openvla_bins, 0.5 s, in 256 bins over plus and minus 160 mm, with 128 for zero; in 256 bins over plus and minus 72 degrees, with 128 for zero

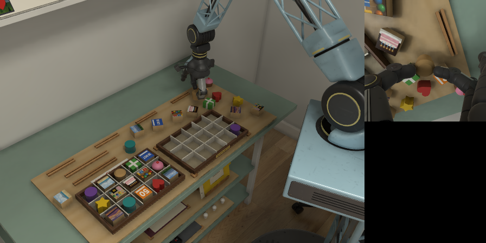R 62 -125 1615, -3 75 66, -27 -64 72, 31, tips 0 -29 158, 30 108 170, 0 25 160, -30 105 171. Base. Camera 987, 2 -78 -63

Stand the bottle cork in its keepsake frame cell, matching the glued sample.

149 168 49 128 135 134 47 128 127 128 128 131 126 128 129 129 128 133 125 128 128 128
